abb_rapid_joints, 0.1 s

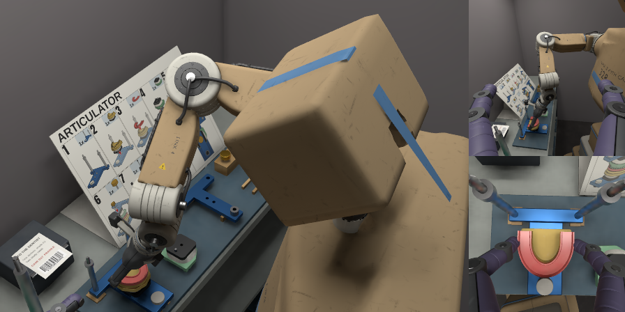R joints 99 -1 -128 99 -62 -22 -64, 431 -134 81, 42 -12 -90, -27 -96 0, 65, tips 0 -42 146, 0 39 147. L joints 63 49 -15 97 -77 51 154, 359 184 503, -11 -99 -7, -99 12 -2, 126, tips 0 75 146, 0 -74 147. Torso joints 530. Base. Camera -2 473 1065, 24 -69 -68, -94 -33 1
T_ROB_R: MoveAbsJ [98.9,-1.1,-128.3,99.4,-61.8,-21.8,-63.8], vmax, fine, tool0;
T_ROB_R: g_MoveTo 64.8;
T_ROB_R: Set_thumb [0.0,-42.5,146.1];
T_ROB_R: Set_index [0.0,39.0,146.7];
T_ROB_L: MoveAbsJ [62.9,48.6,-14.5,97.4,-77.1,51.0,153.8], vmax, fine, tool0;
T_ROB_L: g_MoveTo 126.1;
T_ROB_L: Set_thumb [0.0,74.6,146.0];
T_ROB_L: Set_index [0.0,-74.1,146.5];
Set_torso [529.9];
Set_base [0.0,0.0,0.0];

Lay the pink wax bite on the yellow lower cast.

T_ROB_R: MoveAbsJ [98.8,-1.0,-128.4,99.3,-61.7,-21.8,-63.9], vmax, fine, tool0;
T_ROB_R: g_MoveTo 68.9;
T_ROB_R: Set_thumb [0.0,-45.6,146.1];
T_ROB_R: Set_index [0.0,42.2,146.8];
